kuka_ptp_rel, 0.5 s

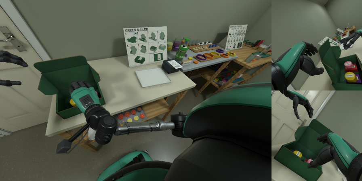R joints 25 25 -62 132 -41 -69 60, 443 33 150, 71 16 -69, 68 13 72, 96, tips 15 -8 124, 21 102 125, 4 102 125, -12 102 121, -28 102 104. L joints 43 35 -6 85 110 -75 -55, 567 187 245, 20 -69 -70, -27 65 -71, 62, tips 15 -8 124, 21 -85 125, 4 -85 125, -12 -86 121, -27 -87 109. Torso joints 234. Base. Head -30 42. Camera 130 -41 483, 55 -37 -75, -50 -87 7

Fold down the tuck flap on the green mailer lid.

R: PTP_REL {A1 1.87, A2 31.36, A3 13.93, A4 4.98, A5 22.30, A6 37.94, A7 9.02}
R: GRIP(77.8)
R: SET_thumb({thumb_x -0.3, thumb_y 6.6, thumb_z 0.2})
R: SET_index({index_x -0.1, index_y -8.3, index_z 0.0})
R: SET_middle({middle_x 0.1, middle_y -7.8, middle_z 0.0})
R: SET_ring({ring_x 0.1, ring_y -9.3, ring_z -0.1})
R: SET_little({little_x 0.8, little_y -4.9, little_z 2.4})
L: PTP_REL {A1 0.53, A2 -4.64, A3 0.28, A4 -6.73, A5 4.91, A6 -5.90, A7 -9.43}
L: GRIP(67.9)
L: SET_thumb({thumb_x -0.1, thumb_y 2.2, thumb_z 0.0})
L: SET_index({index_x 0.1, index_y -2.7, index_z 0.0})
L: SET_middle({middle_x 0.0, middle_y -2.3, middle_z 0.0})
L: SET_ring({ring_x 0.0, ring_y -2.4, ring_z 0.0})
L: SET_little({little_x 0.5, little_y -2.4, little_z 0.0})
